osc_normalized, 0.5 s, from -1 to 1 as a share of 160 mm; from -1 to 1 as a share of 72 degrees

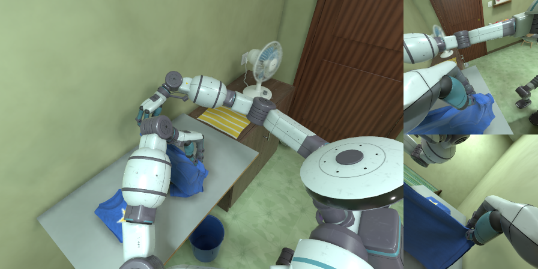R 953 -45 225, 17 43 -89, 9 89 45, 0, tips 22 45 153, 30 64 155, 6 60 154. L 633 -11 224, -28 3 -96, 10 99 0, 0, tips 20 -45 154, 29 -63 155, 6 -63 154. Camera 267 518 970, 40 -61 -69, -84 -54 0

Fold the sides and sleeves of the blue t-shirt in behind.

[-0.020, -0.249, -0.221, -0.014, 0.008, 0.006, 1.00, 0.000, 0.000, 0.000, 0.000, 0.000, 0.000, 0.000, 0.000, 0.000, -0.024, -0.258, -0.222, 0.061, -0.006, -0.001, 1.00, 0.000, 0.000, 0.000, 0.000, 0.000, 0.000, 0.000, 0.000, 0.000]
